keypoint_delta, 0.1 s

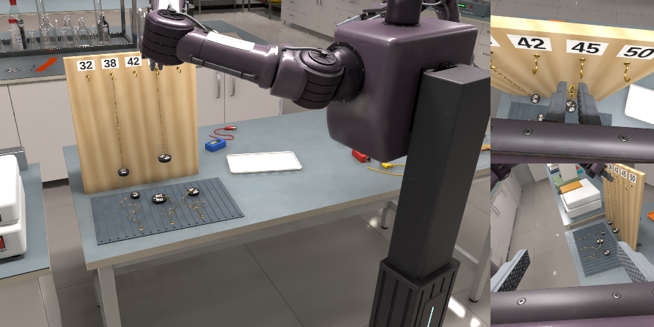R 300 233 1328, -90 34 -26, -21 17 96, 110. L -262 366 1373, -27 75 60, 92 0 40, 13. Base. Camera 1617, 1 45 89, 100 -2 0

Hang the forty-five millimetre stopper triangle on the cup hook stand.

R500500500501500501501500501 L507501507495498499503498503 B500500500
